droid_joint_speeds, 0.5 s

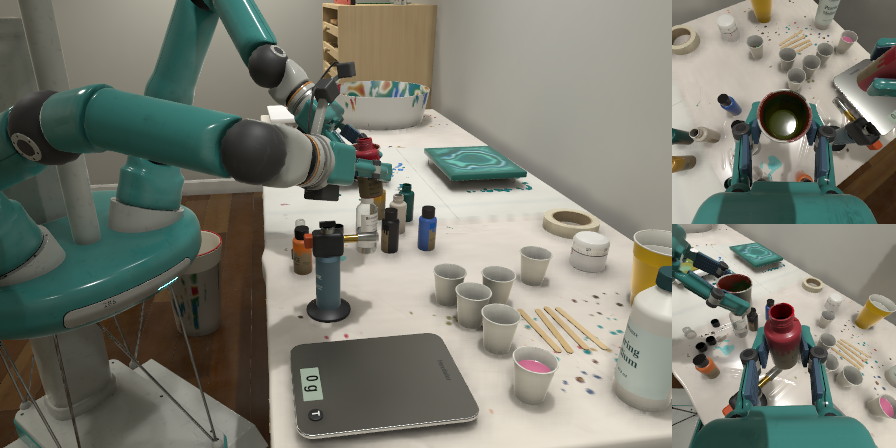R joints -16 64 40 52 67 80, 648 148 235, 4 94 -34, 99 2 17, 34. L joints -8 9 120 -96 27 -89, 572 251 214, 77 15 -61, 19 -98 -1, 47. Torso joints 400. Camera 1044 -456 473, -55 73 -41, 80 60 -1

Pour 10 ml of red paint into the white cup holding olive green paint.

[-0.15, -0.06, 0.05, 0.05, 0.08, -0.36, 0.67, -0.29, -0.20, 0.24, 0.16, -0.04, -0.18, 0.53, 0.000]
